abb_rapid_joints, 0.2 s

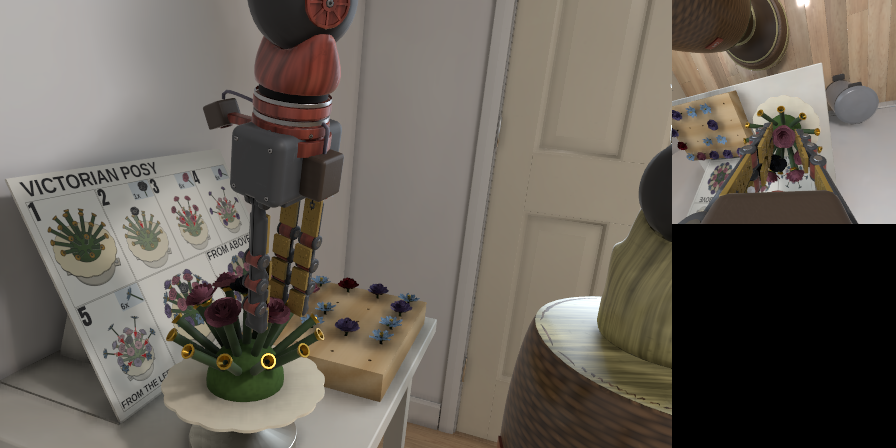R joints -27 -1 31 103 -17 50 -117, 480 163 184, 9 -21 -97, 42 90 -16, 35. Torso joints 135. Base. Camera 368 641 390, 11 -96 -25, -99 -14 7
MoveAbsJ [-27.5,-1.3,30.7,102.9,-17.5,49.8,-116.6], vmax, fine, tool0;
g_MoveTo 34.6;
Set_torso [134.7];
Set_base [0.0,0.0,0.0];

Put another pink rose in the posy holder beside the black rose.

MoveAbsJ [-27.6,-1.3,30.7,102.9,-17.6,49.9,-116.5], vmax, fine, tool0;
g_MoveTo 50.0;
Set_base [0.1,0.2,0.0];
